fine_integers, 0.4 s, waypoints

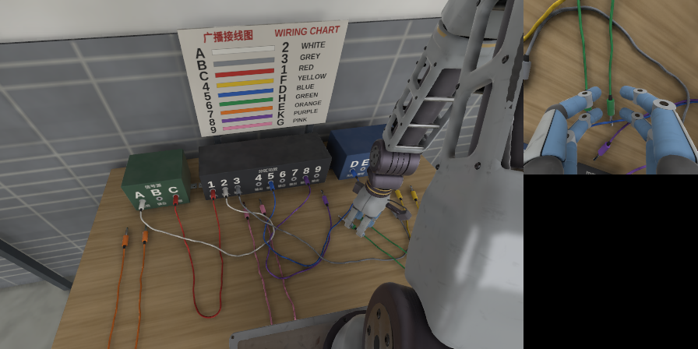R 564 -166 41, -3 -1 -100, -54 84 1, 26, tips 18 -21 147, 18 21 147, -18 21 147, -18 -21 147. Base. Head -10 47. Camera 251 176 637, 68 -12 -73, -17 -99 0
56355,-16622,4082,8737,-29807,-18,2575,1831,-2065,14666,1842,2110,14657,-1842,2078,14669,-1842,-2105,14686,0,0,0,-1713,8162

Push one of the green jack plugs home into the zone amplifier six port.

56531,-16638,1125,8843,-29807,-145,430,1832,-783,14215,1842,392,14067,-1842,315,14084,-1842,-328,14101,-2,3,4,-1705,8166
